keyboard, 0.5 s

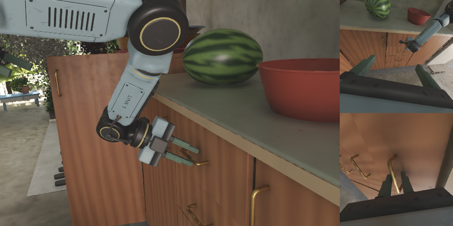R 39 295 669, 87 49 11, 47 -87 18, 25. L -404 65 754, 88 47 5, 5 1 -100, 110. Camera 367, -1 26 97, 100 4 0

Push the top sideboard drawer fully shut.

R> d13 w5
